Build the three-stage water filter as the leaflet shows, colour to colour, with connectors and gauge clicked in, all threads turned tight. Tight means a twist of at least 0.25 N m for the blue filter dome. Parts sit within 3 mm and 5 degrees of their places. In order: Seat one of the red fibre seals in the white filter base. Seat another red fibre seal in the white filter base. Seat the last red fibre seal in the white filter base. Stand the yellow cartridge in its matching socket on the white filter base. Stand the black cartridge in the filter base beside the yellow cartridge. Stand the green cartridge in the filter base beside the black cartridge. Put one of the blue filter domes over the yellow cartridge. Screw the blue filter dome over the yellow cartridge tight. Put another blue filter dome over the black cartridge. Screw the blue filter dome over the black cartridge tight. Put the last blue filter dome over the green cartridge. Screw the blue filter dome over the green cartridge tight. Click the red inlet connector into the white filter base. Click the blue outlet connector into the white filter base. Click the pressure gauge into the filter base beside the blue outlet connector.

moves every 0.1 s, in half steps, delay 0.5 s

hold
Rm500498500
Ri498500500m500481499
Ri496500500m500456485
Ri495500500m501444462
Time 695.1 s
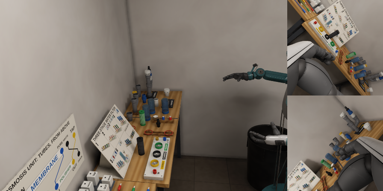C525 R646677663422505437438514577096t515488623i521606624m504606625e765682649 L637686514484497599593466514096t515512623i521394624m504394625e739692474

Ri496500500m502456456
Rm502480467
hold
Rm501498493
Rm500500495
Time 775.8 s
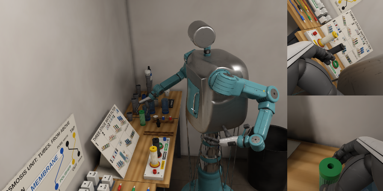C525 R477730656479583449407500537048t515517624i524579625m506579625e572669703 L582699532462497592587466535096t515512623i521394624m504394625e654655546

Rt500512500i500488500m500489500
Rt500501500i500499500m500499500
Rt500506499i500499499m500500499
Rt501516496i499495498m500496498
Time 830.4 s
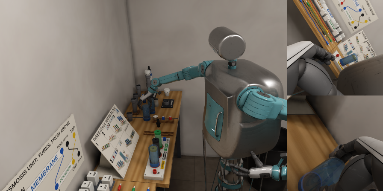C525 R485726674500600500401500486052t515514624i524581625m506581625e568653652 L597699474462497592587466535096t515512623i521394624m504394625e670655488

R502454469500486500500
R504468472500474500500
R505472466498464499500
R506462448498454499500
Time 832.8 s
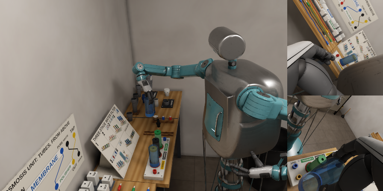C525 R493677601500600500546500411051t516514624i524580625m506580625e542646641 L597699474462497592587466535096t515512623i521394624m504394625e670655488

R511518416500438500500e444474431
R508518417500440500500e448470426
R510516420500442500500e451466420
R508514425500444500500e460470420
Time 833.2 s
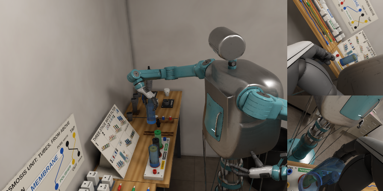C525 R495680585500600500577500436051t516514624i524580625m506580625e533643633 L597699474462497592587466535096t515512623i521394624m504394625e670655488

R507512438498454499500e470474429
R506510456500468500500e479478447
R503504474500480500500e490484468
Re495492486
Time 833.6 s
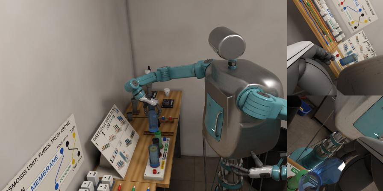C525 R497684565500600500598500482050t516514624i524580625m506580625e519636614 L597699474462497592587466535096t515512623i521394624m504394625e670655488

R501500498
hold
hold
R498514499500498500500
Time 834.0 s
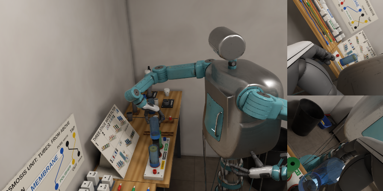C525 R499687554500600500599500512051t516514624i524580625m506580625e514631603 L597699474462497592587466535096t515512623i521394624m504394625e670655488

R498530499500494500500
R498544499500484500500e497508482
R498550499500472500500e495502474
R500562500500458500500e495512465
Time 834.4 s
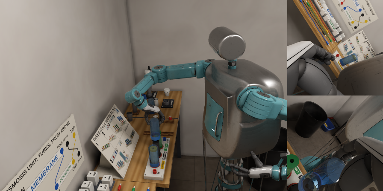C525 R499687553500600500599500514051t516514624i524580625m506580625e514631602 L597699474462497592587466535096t515512623i521394624m504394625e670655488

R501574498500452500500e498528462
R500574500500454500500e499532465
R500564500500460500500e502528471
R502546501500472500500e503520480
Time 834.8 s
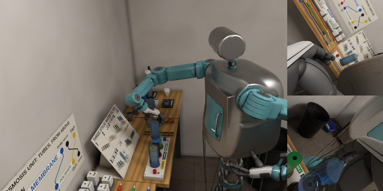C525 R499694553501600500597499522051t516514624i524580625m506580625e513633599 L597699474462497592587466535096t515512623i521394624m504394625e670655488

R502534501500484500500e504514486
R500526500499492502500
R500524500
hold
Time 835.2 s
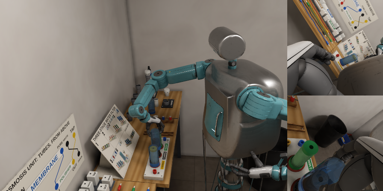C525 R498709553501600500585499553051t516514624i524580625m506580625e513639591 L597699474462497592587466535096t515512623i521394624m504394625e670655488

R500504500
hold
hold
R499502502500532500500
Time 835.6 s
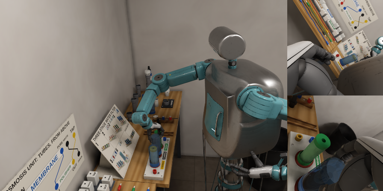C525 R499716553501600500578499562051t516514624i524580625m506580625e514642589 L597699474462497592587466535096t515512623i521394624m504394625e670655488

R499502502500564500500t502526495i498486498m500488498
R499502502500586500500
R499502502500600500500t502525495m500489498e509508556
R499502502498606499500t502524496i498487498
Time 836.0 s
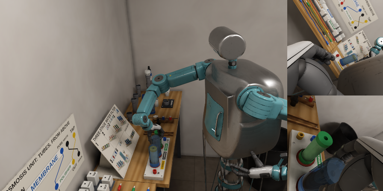C525 R499717552501600500578499562051t516514624i524579625m506580625e514642589 L597699474462497592587466535096t515512623i521394624m504394625e670655488

R499502502498608499500
R499502502500608500500e531504590
R499502502500608500500
R498502501500608500500
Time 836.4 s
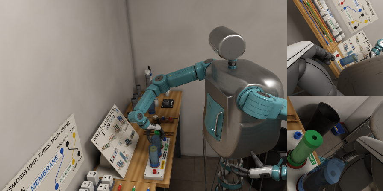C525 R499717553501600500600499510051t515514624i524579625m507580625e515645596 L597699474462497592587466535096t515512623i521394624m504394625e670655488

R498502501498608499500e547490587
R498502501498606501500
R498502501499600502500
R499502502500588500500
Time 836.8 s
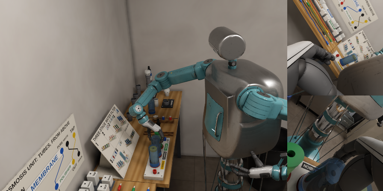C525 R499717553500600500578500437051t515514624i523579625m507580625e521645614 L598699474462497592587466535096t515512623i521394624m504394625e670655488

R499502502498576499500
R499502502498568499500
R499502502500566500500
R499502502500566500500
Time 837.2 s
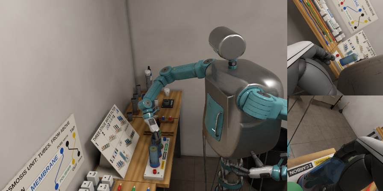C525 R499718553499600500514500401051t516514624i523580625m507580625e530643630 L598699474462497592587466535096t515512623i521394624m504394625e670655488

R499502502500568500500
R499504502500576500500
R499502502500592500500
R499502502499604502500
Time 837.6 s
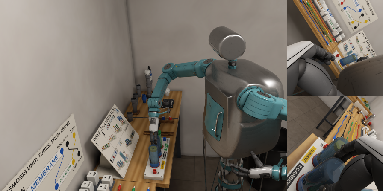C525 R499718553499600500463500407051t516514624i523580625m507580625e534641636 L598699474462497592587466535096t515512623i521394624m504394625e670655488

R498502501499608502500
R498502501500610500500e481566426
R498502501502610501500
R499502502502602501500
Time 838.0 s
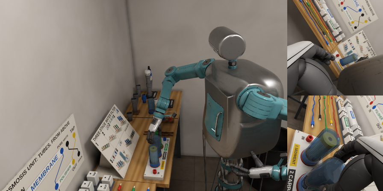C525 R499718553500600500420500440051t516514625i523580625m507580625e538651635 L598699474462497592587466535096t515512623i521394624m504394625e670655488

R499502502502590501500e487546418
R499502502502566501500
R500502500502532501500
hold
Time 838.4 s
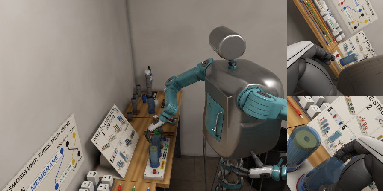C525 R499718553500600500401500515051t516513625i523579625m507580625e536665622 L598699474462497592587466535096t515512623i521394624m504394625e670655488

hold
R499502502500500500500
Rt501514498i500493499m500495499
R499498502498500499500t500501500i500499500m500499500
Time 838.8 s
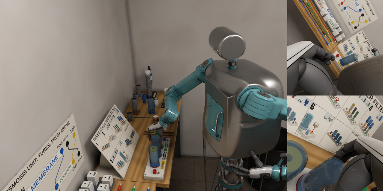C525 R499718553500600501419499558051t516513625i523579625m507580625e534672609 L597699474462497592587466535096t515512623i521394624m504394625e670655488

R498496501t500499500i500501500m500501500
R498494501t500499500i499502500m500502500
R500492500500488500500t500499500i499503500m500503500
R500492500500460500500t500499500i500503500m500503500
R500496500500430500500t499495500i500505500m500505500
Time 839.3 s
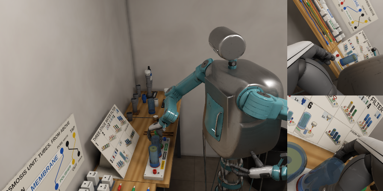C525 R499718553500600500419500559052t516512625i524579625m507580625e534672609 L597699474462497592587466535096t515512623i521394624m504394625e670655488

R500496500500410500500e509448581
R500496500501400498500t499498500
R500496500501396498500i501501500
R502496499498394499500
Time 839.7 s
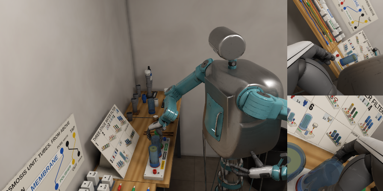C525 R498717553500600500412500548058t516510625i523582625m507583625e534670613 L597699474462497592587466535096t515512623i521394624m504394625e670655488

R502494499498394499500e512434555
R500496500498400499500
R500496500499410498500e487438517
R500496500499420498500
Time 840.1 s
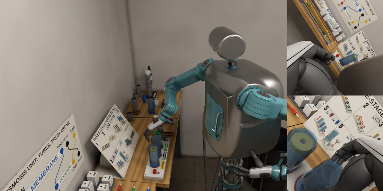C525 R498716553501600501402501481065t515506625i523586625m507586625e537659629 L597699474462497592587466535096t515512623i521394624m504394625e670655488

R498496499498426499500
R498500499498428499500
R496500499500430500500
R499500498500424500500
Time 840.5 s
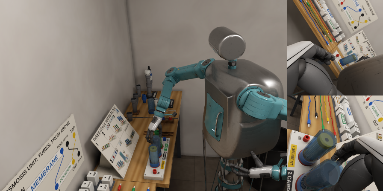C525 R499715553501600502439502421064t515507625i524586625m507586625e537646637 L597699474462497592587466535096t515512623i521394624m504394625e670655488

R501498498498412499500
R502498499498404499500
R502500499498400499500e456512432
R501502498500396500500
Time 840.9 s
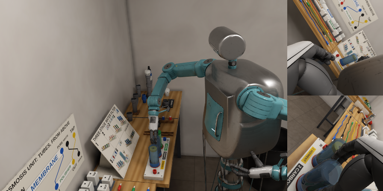C525 R498715553500600501487501401064t515507625i524586625m507586625e532640634 L597699474462497592587466535096t515512623i521394624m504394625e670655488

R500502500502394501500
R502504501502396501500
R500506500502396501500e466496412
R500506500502396501500
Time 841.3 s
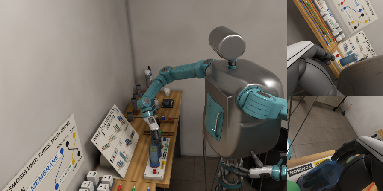C525 R499715553500600500551500414064t515507625i524586625m507586625e525643623 L597699474462497592587466535096t515512623i521394624m504394625e670655488

R498504501501396502500e477484423
R499504502501402502500
R499504502502414501500
R500508500500440500500
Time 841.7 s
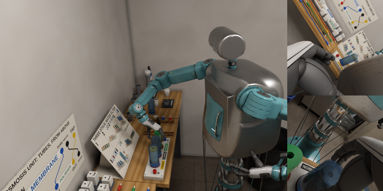C525 R499716553500600499596500473064t515507625i524586625m507586625e517644605 L597699474462497592587466535096t515512623i521394624m504394625e670655488

R498510499500472500500
R500510500
hold
hold
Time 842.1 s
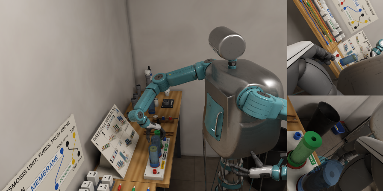C525 R499716553500600500591500542064t515507625i524586625m507586625e514642592 L597699474462497592587466535096t515512623i521394624m504394625e670655488

hold
Rt500505500i500494500m500494500
Rt500510500i500488500m500489500
Rt500511500m500489500
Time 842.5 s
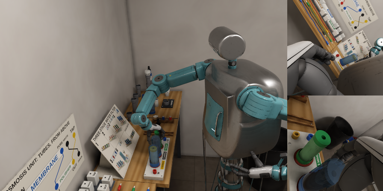C525 R499718553500600500585500553064t515507625i524586625m507586625e514643590 L597699474462497592587466535096t515512623i521394624m504394625e670655488

Rt500509500i500499500m500499500
Rt500506500i499498500m500497499
Rt501515498i499493499m499493498
Rt501521496i498488498m499488497
hold
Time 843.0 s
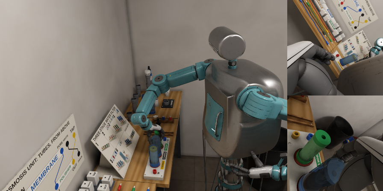C525 R499718553500600500585500553053t515512625i525579626m507580626e514643590 L598699474462497592587466535096t515512623i521394624m504394625e670655488

R500500500500516500500t501523496i499486498m500486497e498494506
R500500500500544500500
R500500500502572501500m500487497
R500500500500592500500t502523496
R498500499500604500500e515504566
R498500499500606500500
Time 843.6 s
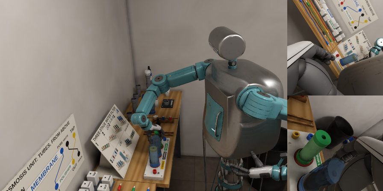C525 R499718553500600500587500549051t515513624i524579625m506580625e514643590 L597699474462497592587466535096t515512623i521394624m504394625e670655488

R498500499499606502500
R498500499499606502500
R498500501500606500500e540494590
R498500501500606500500
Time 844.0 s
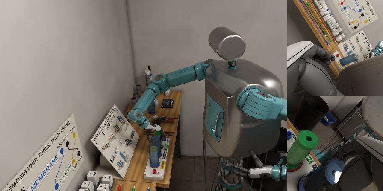C525 R499718553500600501599500489051t515513624i525578625m507579625e516644600 L597699474462497592587466535096t515512623i521394624m504394625e670655488

R498500501499602502500
R497500503499594502500e536476560
R497500503499588502500
R497500503499578502500
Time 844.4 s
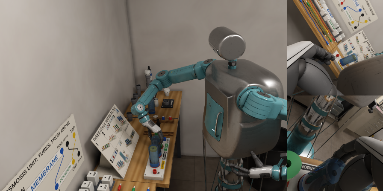C525 R499718553500600501564501423051t515513624i525578625m507579625e523645618 L598699474462497592587466535096t515512623i521394624m504394625e670655488

R498500501499570502500e524502527
R498500501500566500500e533532524
R498500501500556500500
R498500501500542500500e525536509
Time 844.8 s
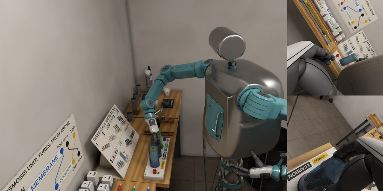C525 R499718553501600501499501400050t515513624i525578625m508579625e530640631 L598699474462497592587466535096t515512623i521394624m504394625e670655488

R499500502502532501500
R499500502502530501500e520534503
R499500502500530500500
R499500502500530500500
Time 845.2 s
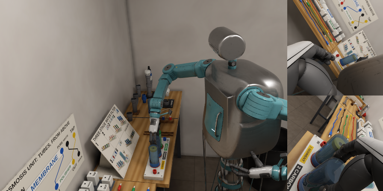C525 R499719552501600500454500411051t516513624i525578625m507579625e536644636 L597699474462497592587466535096t515512623i521394624m504394625e670655488

R499500502500532500500
R499500502502552501500
R499500502502580501500
R499500502500600500500
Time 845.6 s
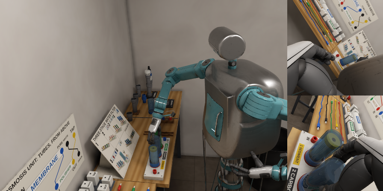C525 R499719552501600500435501424051t516513624i525578625m507579625e539651637 L597699474462497592587466535096t515512623i521394624m504394625e670655488

R499500502500608500500
R499500502500608500500e483562417
R499500502502606501500e479550409
R499500502502598501500
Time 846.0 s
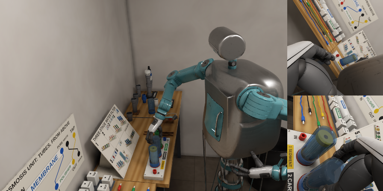C525 R499719552501600500411501454051t516513625i525578625m507579625e541658633 L597699474462497592587466535096t515512623i521394624m504394625e670655488

R502500501500584500500e476520427
R501500502500554500500e468492458
R499500502502524499500
hold
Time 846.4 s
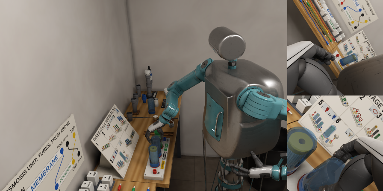C525 R498719553500600499402501521051t516513625i525578625m507579625e539669622 L597699474462497592587466535096t515512623i521394624m504394625e670655488

hold
R501496502t501522497i498489499m500490498
R501494502t500510499i499495499m500495499e493490504
R499492502t499500500i500500499m499500500e489486503
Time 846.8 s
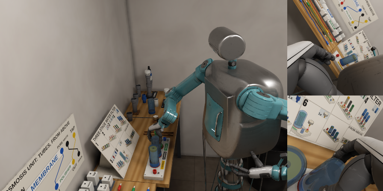C525 R498719553500600499425500567051t515512624i525577625m507578625e534673607 L597699474462497592587466535096t515512623i521394624m504394625e670655488

R500490500500494500500t500499500i500501500m500501500e490484508
R500488500500470500500t500499500i500502500m500502500e494476529
R502492501500440500500t500499500i500502501m500502500e500466554
R500496500500414500500t499497500i500503500m500504500e508456577
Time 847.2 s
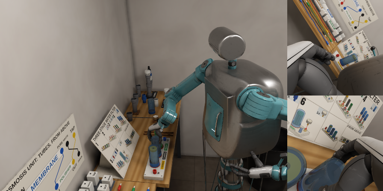C525 R498719553500600500426500567051t516512625i525578626m507579625e533672607 L597699474462497592587466535096t515512623i521394624m504394625e670655488

R500496500498400499500t499495500i500507500m500506500
R500496500498394499500t499497500i499506500
R502496501500394500500t500499500i499504500e521436581
R502496501500392500500t500501500
